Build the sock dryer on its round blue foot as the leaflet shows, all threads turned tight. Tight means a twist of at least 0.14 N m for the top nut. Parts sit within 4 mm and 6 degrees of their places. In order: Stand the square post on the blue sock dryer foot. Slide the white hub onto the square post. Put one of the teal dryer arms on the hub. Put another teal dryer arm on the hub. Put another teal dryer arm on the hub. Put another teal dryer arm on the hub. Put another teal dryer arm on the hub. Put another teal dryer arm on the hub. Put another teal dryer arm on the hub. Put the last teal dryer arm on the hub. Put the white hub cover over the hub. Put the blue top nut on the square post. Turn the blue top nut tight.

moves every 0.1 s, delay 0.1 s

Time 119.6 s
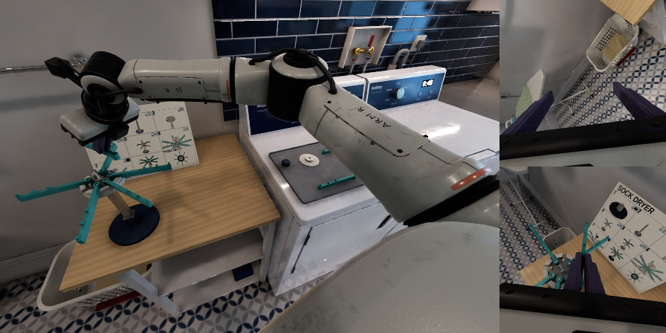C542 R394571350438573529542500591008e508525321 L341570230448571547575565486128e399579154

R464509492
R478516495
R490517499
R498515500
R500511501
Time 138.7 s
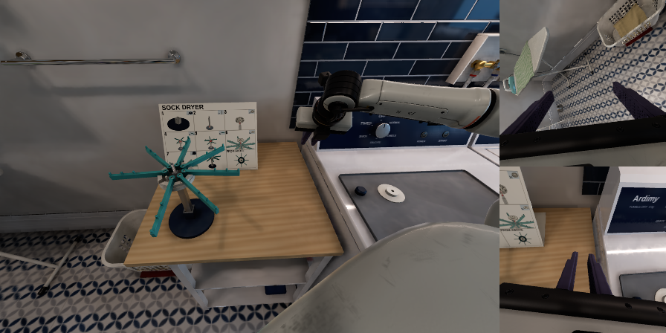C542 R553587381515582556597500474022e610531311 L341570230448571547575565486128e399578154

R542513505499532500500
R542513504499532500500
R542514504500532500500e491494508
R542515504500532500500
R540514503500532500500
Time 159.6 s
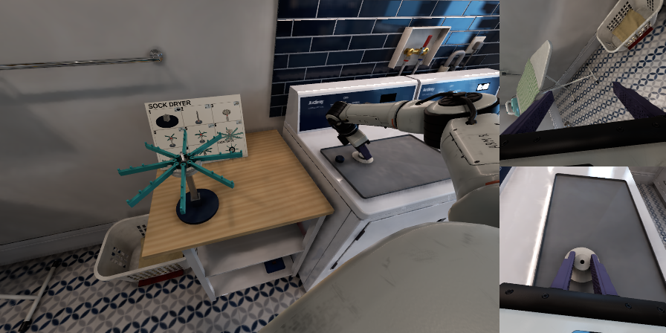C542 R618613400569572509513500401032e592538326 L341570230448571547575565486128e399579154

R488471497500496500500e511485492
R475470493500491500500
R460471490499486500500
R450473488499483499500
R444475487500481499500
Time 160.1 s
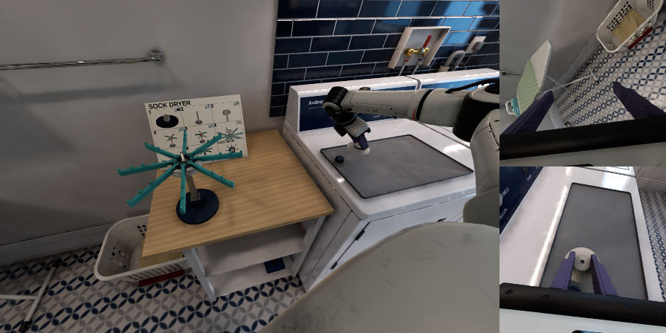C542 R604599396566572522530501405032e599532321 L341570230448571547575565486128e399579154

R441476486500480500500
R440477485499480500500e497491501
R439479485499480500500e493489504
R438480485499480500500e491491506
R437482485499479500500e487489508
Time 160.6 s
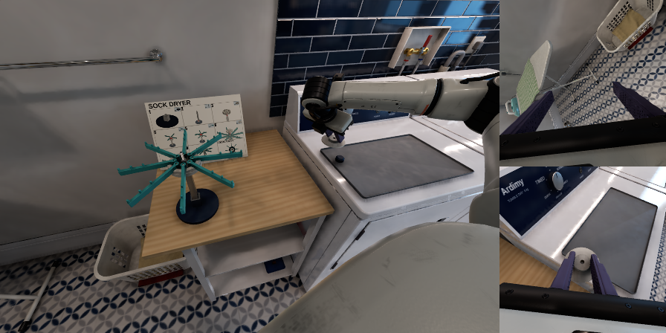C542 R571585388553572545564501423032e600528320 L341570230448571547575565486128e399578154

R437484485499479500500e485487509
R436484485499478500500e481487510
R435486484499478500500e478487511
R435487483500478500500e475487511
R435489483500478500500e474486510
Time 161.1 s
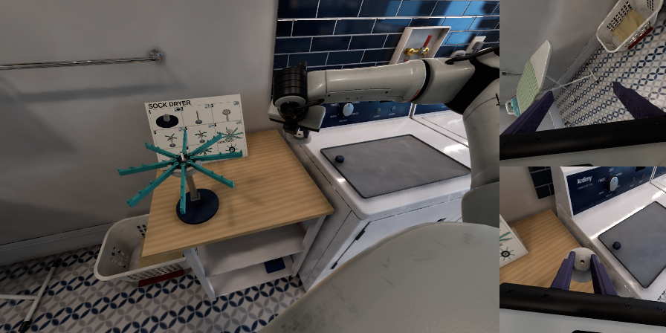C542 R536576380531572563590500456032e591522325 L341570230448571547575565486128e399578154

R435490483499478501500e472487509
R434491483499478501500e471490509
R434493482500478501500e469491508
R435495482500478500500e468490506
R437496482500479500500e469492505
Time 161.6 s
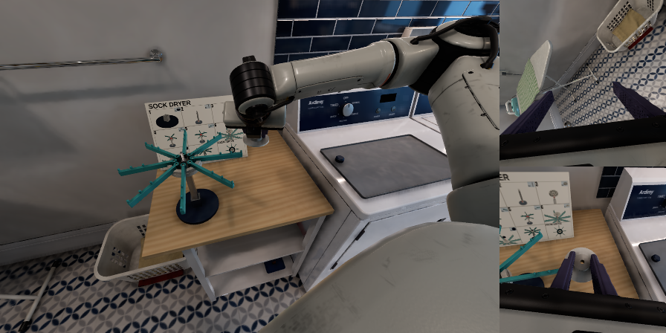C542 R500572370503572570600500496032e574515330 L341570230448571547575565486128e399578154

R442497483500480501500e474496504
R458499487499485501500e481498502
R475499493499491501500
R487500497500495501500
R494500499
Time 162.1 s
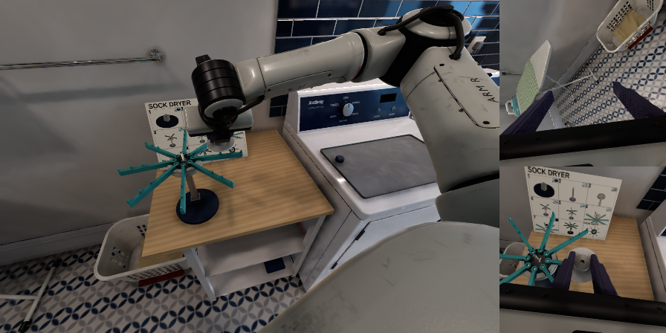C542 R476570363484572567597500524032e561512332 L341570230448571547575565486128e399578154

hold
hold
hold
R490500498
R478500497
R464501495
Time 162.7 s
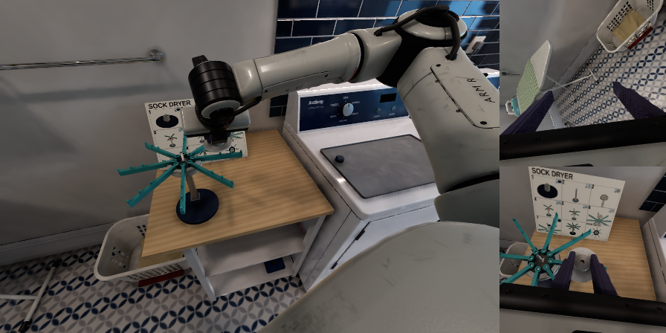C542 R472570362483572567597500524032e555512333 L341570230448571547575565486128e399578154

R455502494
R454502494e454498494
R459502495
R473503496
R488505498
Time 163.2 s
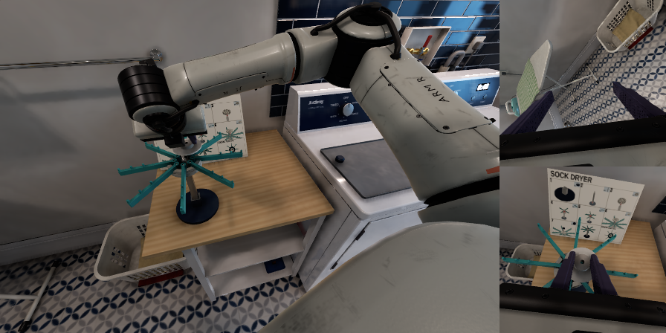C542 R452571360484572567597500524032e535512330 L341570230448571547575565486128e399578154

R496505500
R499504500
R500502500
hold
hold
